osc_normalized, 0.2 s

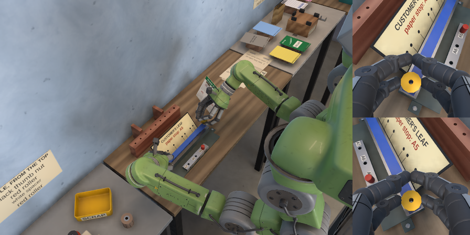R 538 -119 95, 29 64 -71, 91 -42 0, 0, tips 18 -7 146, 18 6 146, -18 20 146, -18 -21 146. L 536 133 96, 31 -64 -70, -90 -43 0, 0, tips 18 7 145, 18 -6 146, -18 -20 147, -18 20 147. Base. Camera 20 602 1078, 46 -50 -74, -77 -64 -5

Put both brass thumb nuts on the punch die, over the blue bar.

[0.000, -0.002, -0.028, 0.000, 0.000, 0.000, 1.00, 0.000, -0.011, 0.002, 0.000, 0.000, 0.000, 0.000, 0.000, 0.000, 0.000, 0.000, 0.000, -0.003, 0.006, -0.030, 0.000, 0.000, 0.000, 1.00, 0.000, 0.000, 0.000, 0.000, -0.014, 0.002, 0.000, 0.000, 0.000, 0.000, 0.000, 0.000, 0.000, 0.000, 0.000]
